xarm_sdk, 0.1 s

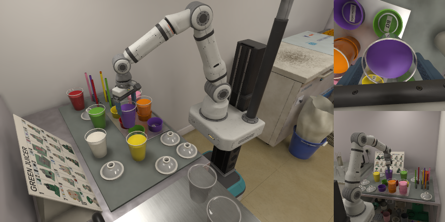R 530 -125 182, 0 0 -100, 91 41 0, 90. Base. Camera 803 656 757, -43 -68 -59, -84 54 1
arm.set_servo_cartesian([530.5, -125.2, 182.2, -180.0, 0.2, 114.2])
arm.set_gripper_position(694)
base.move(0.0, 0.0, 0.0)

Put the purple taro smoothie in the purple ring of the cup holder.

arm.set_servo_cartesian([477.1, -110.6, 185.9, -179.8, 0.0, 114.2])
arm.set_gripper_position(678)
base.move(-0.1, 0.0, 0.0)
